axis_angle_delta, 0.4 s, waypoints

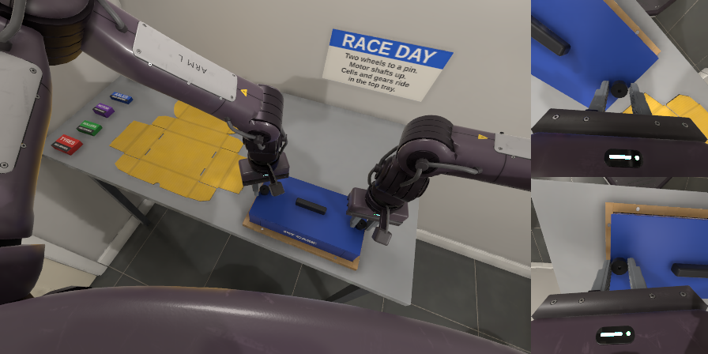R 379 -197 84, 0 0 -100, 12 99 0, 26. L 447 50 84, 0 0 -100, -33 94 0, 34. Base. Head 7 57. Camera 125 7 649, 54 7 -84, 12 -99 0

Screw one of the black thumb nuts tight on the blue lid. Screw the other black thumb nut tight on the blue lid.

right position: 0.0 0.0 0.0; rotation: 0.00 0.01 1.00 20.1; gripper: 3.9
left position: 0.0 0.0 0.1; rotation: 0.01 0.01 1.00 20.5; gripper: 3.9
base: 0.0 0.0 0.0
